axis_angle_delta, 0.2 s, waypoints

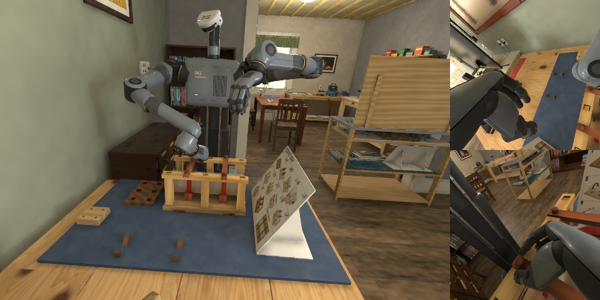R 325 -40 916, -67 -45 -59, -41 89 -21, 16, tips 16 23 123, 25 67 125, 6 44 70, -13 41 62. L 540 159 1191, 1 0 -100, -81 59 -1, 36, tips 17 -21 124, 26 -73 125, 6 -73 125, -15 -73 121. Base. Camera 1332 159 1322, -94 -5 -34, -7 100 5

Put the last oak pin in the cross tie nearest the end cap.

right position: 0.0 -0.1 0.6; rotation: 0.23 0.97 -0.01 0.4; gripper: 1.8; thumb: 0.1 0.0 0.1; index: 0.0 0.3 0.0; middle: 0.0 0.0 0.4; ring: 0.0 -0.1 0.4
left position: 0.0 0.0 0.0; rotation: -0.19 0.33 -0.92 0.8; gripper: 3.7; thumb: 0.0 0.1 0.0; index: 0.0 0.0 0.0; middle: 0.0 0.0 0.0; ring: 0.0 0.0 0.0
base: 0.0 0.0 0.0
